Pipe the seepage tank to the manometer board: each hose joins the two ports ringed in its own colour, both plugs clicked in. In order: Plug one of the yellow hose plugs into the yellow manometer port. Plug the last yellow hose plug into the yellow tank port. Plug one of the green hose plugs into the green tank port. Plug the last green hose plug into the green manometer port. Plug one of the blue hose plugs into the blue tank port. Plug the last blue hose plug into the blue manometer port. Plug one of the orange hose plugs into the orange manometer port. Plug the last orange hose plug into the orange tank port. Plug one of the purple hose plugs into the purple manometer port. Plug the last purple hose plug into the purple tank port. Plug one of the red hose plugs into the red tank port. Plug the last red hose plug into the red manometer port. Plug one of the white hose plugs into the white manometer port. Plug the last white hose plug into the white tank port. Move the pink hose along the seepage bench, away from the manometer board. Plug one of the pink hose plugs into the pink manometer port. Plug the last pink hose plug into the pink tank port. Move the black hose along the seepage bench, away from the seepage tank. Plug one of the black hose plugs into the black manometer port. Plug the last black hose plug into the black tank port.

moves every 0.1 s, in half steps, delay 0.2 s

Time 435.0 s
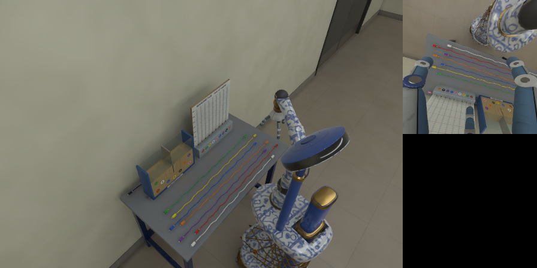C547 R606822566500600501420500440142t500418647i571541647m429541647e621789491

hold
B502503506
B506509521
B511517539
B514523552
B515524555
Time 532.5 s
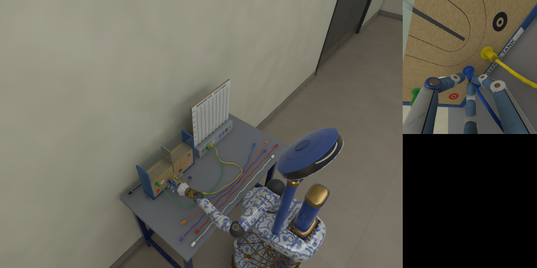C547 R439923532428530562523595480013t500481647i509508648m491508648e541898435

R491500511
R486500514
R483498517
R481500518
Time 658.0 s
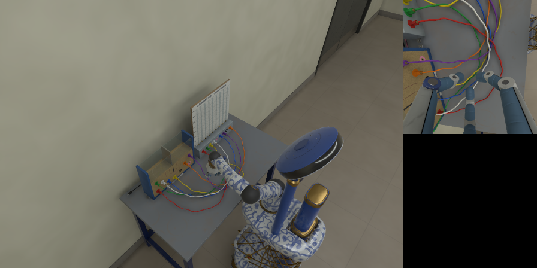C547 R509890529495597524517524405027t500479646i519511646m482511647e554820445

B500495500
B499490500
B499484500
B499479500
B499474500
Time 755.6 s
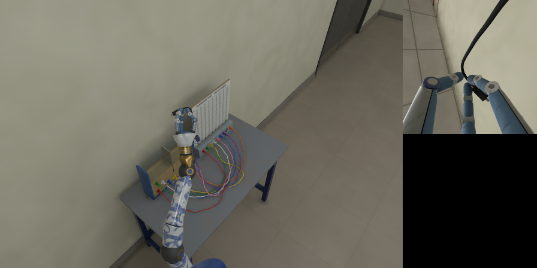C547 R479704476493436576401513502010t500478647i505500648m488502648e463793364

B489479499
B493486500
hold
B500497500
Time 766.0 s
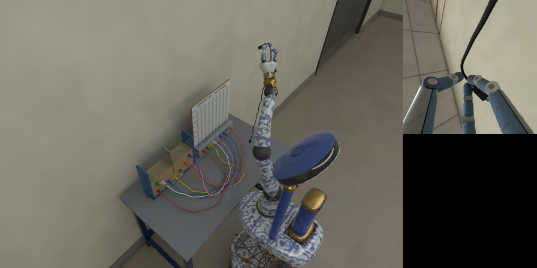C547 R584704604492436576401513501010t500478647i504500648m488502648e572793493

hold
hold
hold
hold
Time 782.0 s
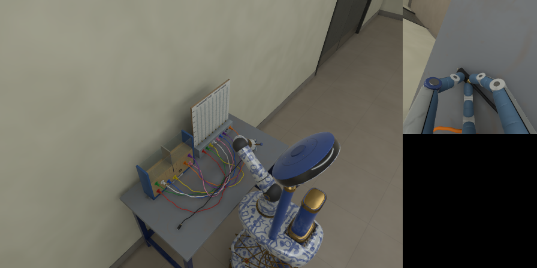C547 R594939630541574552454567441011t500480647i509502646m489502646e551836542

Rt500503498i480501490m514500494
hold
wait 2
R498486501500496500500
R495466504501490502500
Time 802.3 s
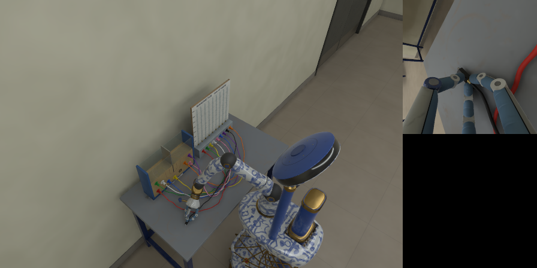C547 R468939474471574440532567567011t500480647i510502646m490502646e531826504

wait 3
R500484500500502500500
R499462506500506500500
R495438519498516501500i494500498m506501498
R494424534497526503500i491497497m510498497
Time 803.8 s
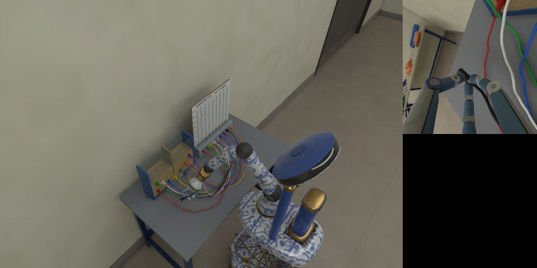C547 R464908501435563458551578537010t500481647i507503649m489504649e551807506

R521478571497542505500
R524478569497544503500
R523478565499544498500
R520478561499544496500
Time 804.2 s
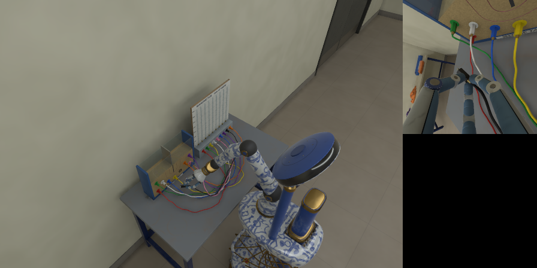C547 R467903521420556480555583514010t500481647i507503649m488503649e559803508

R516480557499542490500
R515482555498540486500
R511484554499540483500
R507494552497542484500
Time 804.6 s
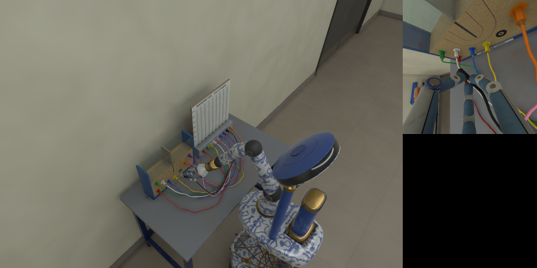C547 R470899533420560502560580498010t500481647i507503649m488503649e563799504

R496522542498544486500
R487552532498542488500
R480576522498542491500
R475584521499542493500
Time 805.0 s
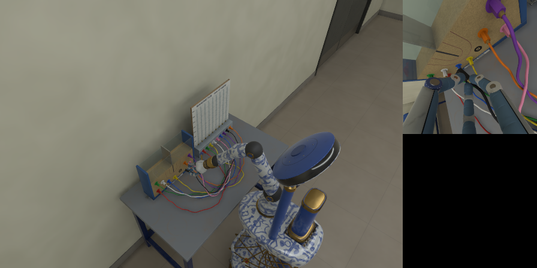C547 R471903544433569526564572473010t500481647i507503649m488503649e559800498

R474578519501538494500
R476568518501532494500
R476550518502524496500
R476534518502514499500
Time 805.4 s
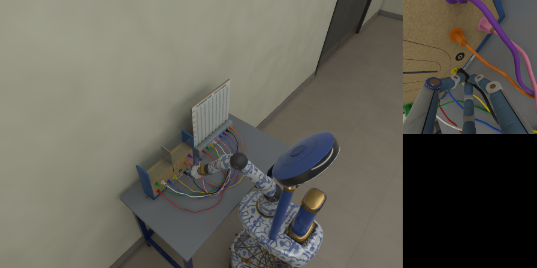C547 R467918549444573540558569457010t500481647i507503649m488503649e543809490

R483518511502506499500
R494506505
R498500501
hold
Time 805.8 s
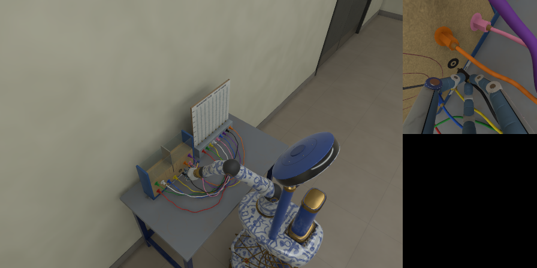C547 R463924552449574545555568452010t500481647i507503649m488503649e533818485

hold
R500500500
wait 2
R495496504499502498500
R491494508496504495500
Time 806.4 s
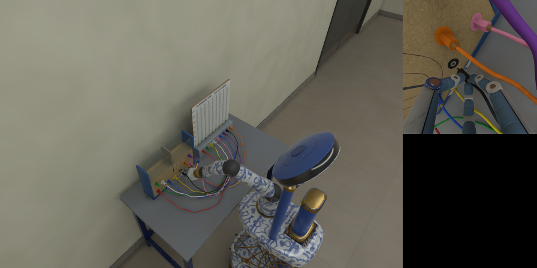C547 R463924552449573545555568452010t500481647i507503649m488503649e533818485

R492492509493504495500
R494492508
R495496507499502498500
R494500505
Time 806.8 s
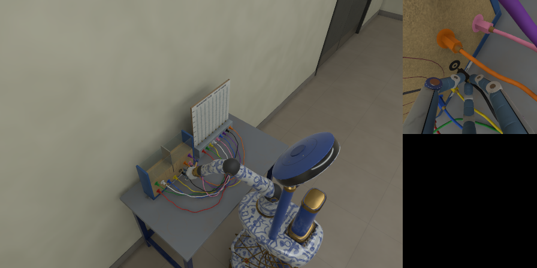C547 R462924553452576544556565449010t500481647i507503649m488503649e533818488

R492500506
R492500506
R492500506
R492500506501500502500
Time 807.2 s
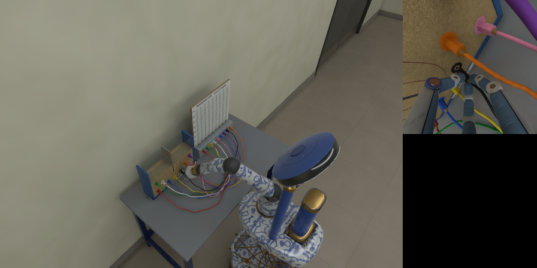C547 R460923554453576544556565448010t500481647i507503649m488503649e533818489

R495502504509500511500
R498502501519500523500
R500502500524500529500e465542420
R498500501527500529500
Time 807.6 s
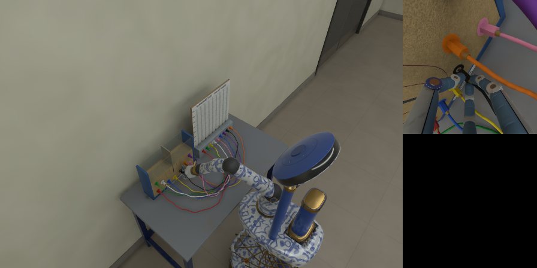C547 R459924555449572547553569451011t500481647i507505650m488506649e530821484

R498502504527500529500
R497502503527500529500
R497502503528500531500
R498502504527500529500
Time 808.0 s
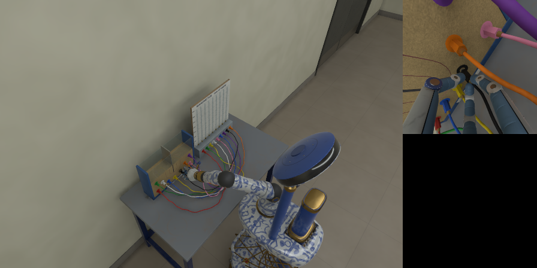C547 R460924555438554557539584463011t500481647i507505650m489506649e525829472

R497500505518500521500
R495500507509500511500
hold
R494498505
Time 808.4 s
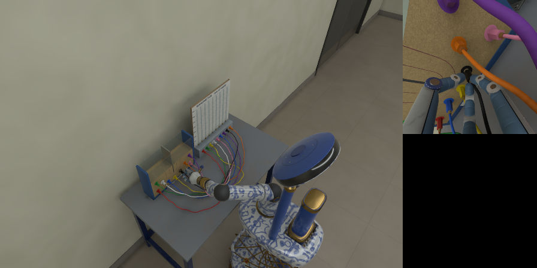C547 R460924555430532564523595477011t500481647i507505650m489506649e519844462

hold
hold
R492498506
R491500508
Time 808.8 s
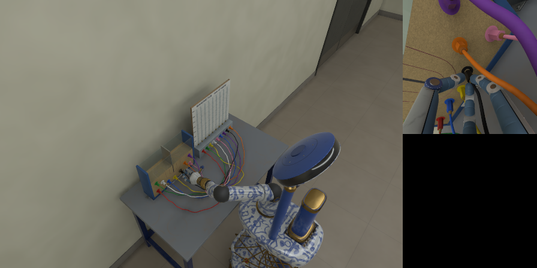C547 R460923555429530564521595478011t500481647i507505650m489506649e519845462

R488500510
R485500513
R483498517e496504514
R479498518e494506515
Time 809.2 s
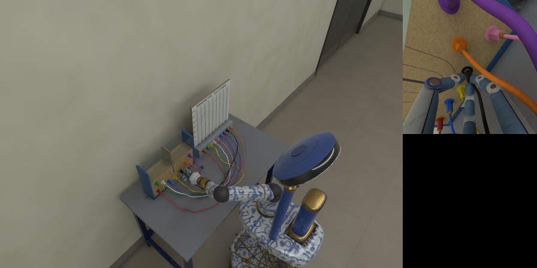C547 R460924555430531564522595478011t500481647i507505650m489506649e519845462

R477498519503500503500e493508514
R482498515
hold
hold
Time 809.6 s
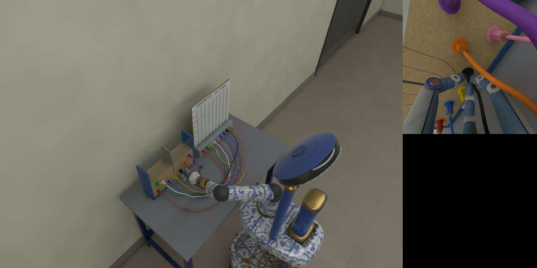C547 R459923556430530564521595479011t500481647i507505650m489506649e519845463

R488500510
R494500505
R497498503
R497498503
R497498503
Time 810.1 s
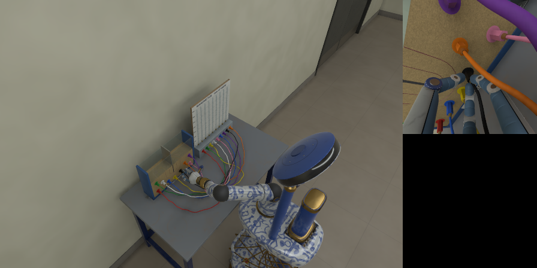C547 R459924556429530564521595479011t500481647i507505650m488506649e519845463

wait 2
R511492491t500502500i508504496m497503497
R526484478t500496500i515508495m491507496
R540468467500498497500t500490500i523513494m483511496
R543448464501496494500t500488500i516509500m485508500
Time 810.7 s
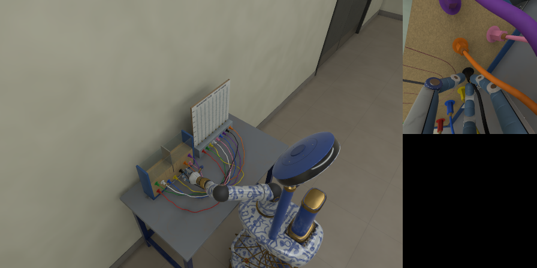C547 R460923554429529564521596479011t500482647i509505647m489506647e520843461

R538424468498486486500m492504501
R532404476498476476500i504502503e583364527
R531398487498468470500t500499500i501500502m500500501e604354556
R533398499499464467500i499499501e625360578
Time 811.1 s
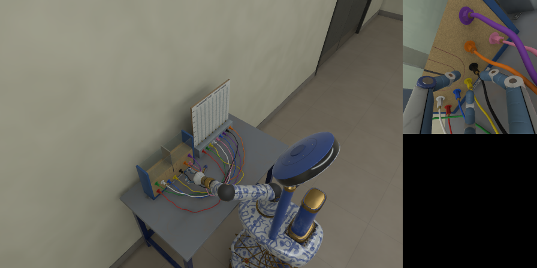C547 R467913548428533561527594480044t500471647i527515645m474515646e527831458

R544404518502462467500i498499500e640376599
R555410535501462470500e649402610
R557418541502464475500e638432596
R552426540503468479500
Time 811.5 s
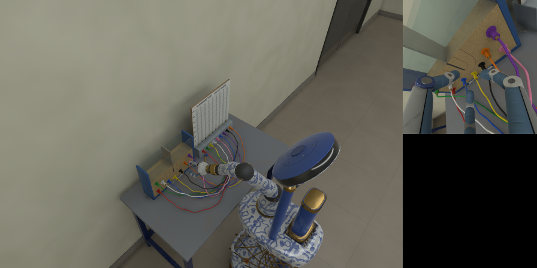C547 R475893546425550542551585489045t500470647i527515647m474515647e552802473

R548432538505472481500
R559432534510474478500
R574432527516474476500
R584438516522478476500
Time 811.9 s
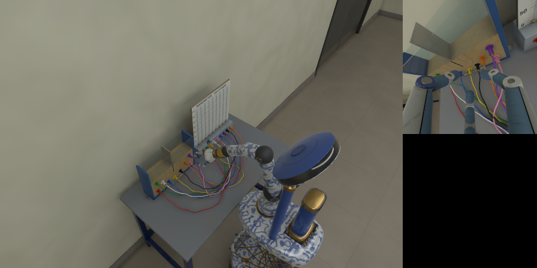C547 R488876554426563524566575507045t500470647i527515647m474515647e580791488

R580452506527484480500
R571460501528488484500
R558466498523490486500e570504481
R547474497518490487500e542504473
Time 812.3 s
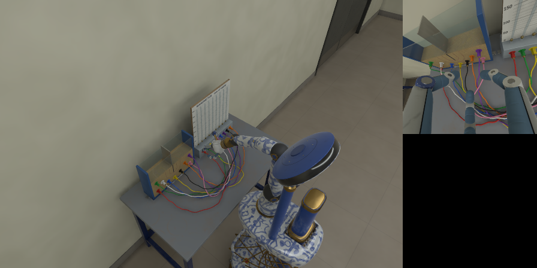C547 R505864556433569526574561529045t500470647i527515647m474515647e602789487

R537482498515492490500e527502473
R523490499509496495500e513500481
Re501500492
R500500500
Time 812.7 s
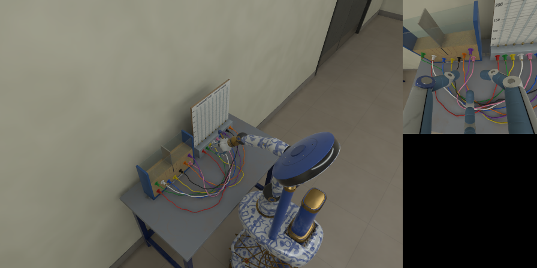C547 R514859556436571531576551540045t500470647i527515647m474515647e609790483

hold
hold
Re492498494
hold
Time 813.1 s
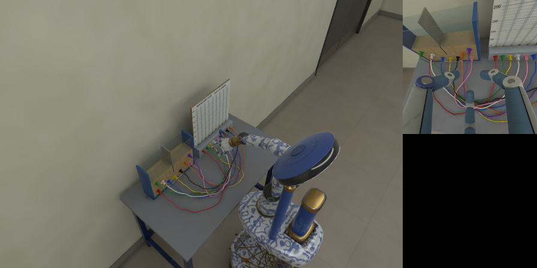C547 R515859556436571531576550541045t500470647i527515647m474515647e609790482

hold
hold
hold
hold
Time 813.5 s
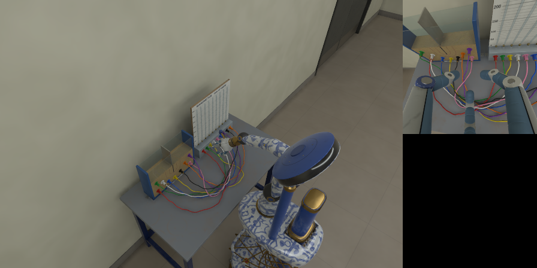C547 R515859556437571531576550541045t500470647i527515647m474515647e608790481

hold
hold
hold
hold
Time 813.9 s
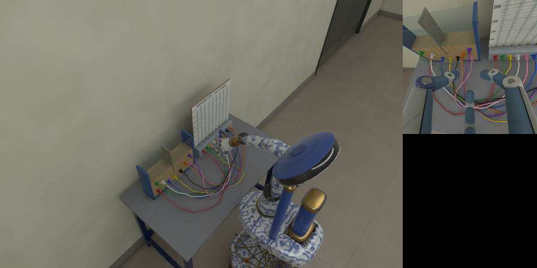C547 R515859556436571531576550541045t500470647i527515647m474515647e608790481

hold
hold
hold
hold
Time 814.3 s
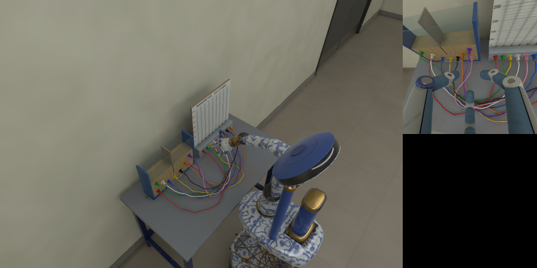C547 R515859556436571531576550541045t500470647i527515647m474515647e608790481

done
